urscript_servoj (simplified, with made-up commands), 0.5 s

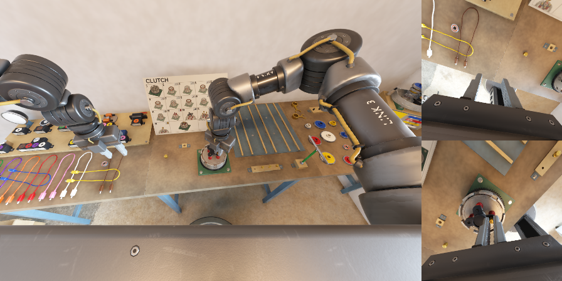R joints 98 3 -111 106 -68 2 47, 441 -33 112, 0 0 -100, -58 -81 0, 9. L joints 118 55 -120 135 -74 6 0, 386 346 193, 0 0 -100, 22 -98 0, 43. Torso joints 757. Base. Head 0 54. Camera 123 1 639, 58 0 -81, 0 -100 0
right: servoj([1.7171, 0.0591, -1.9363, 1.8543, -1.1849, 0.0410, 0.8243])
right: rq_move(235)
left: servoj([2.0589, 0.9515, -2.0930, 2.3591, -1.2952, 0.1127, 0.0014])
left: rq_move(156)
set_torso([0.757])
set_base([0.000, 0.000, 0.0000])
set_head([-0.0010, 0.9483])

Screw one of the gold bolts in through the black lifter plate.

right: servoj([1.7080, 0.0579, -1.9172, 1.8495, -1.2148, 0.0401, 2.0192])
right: rq_move(255)
left: servoj([2.0611, 0.9502, -2.0920, 2.3616, -1.2960, 0.1145, 0.0052])
set_base([0.000, 0.000, -0.0001])
